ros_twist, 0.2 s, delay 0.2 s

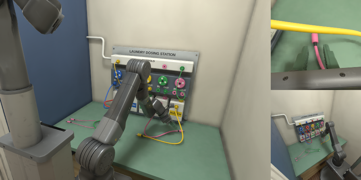R 638 -270 57, 25 -66 -71, -93 -36 0, 30. Base. Camera -345 -300 663, 89 31 -35, 34 -94 4

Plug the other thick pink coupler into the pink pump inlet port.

twist: {linear: {x: 0.000, y: 0.000, z: 0.000}, angular: {x: 0.00, y: 0.00, z: 0.00}}
gripper: {position: 0.030}
cmd_vel: {linear: {x: 0.000, y: 0.000}, angular: {z: 0.00}}
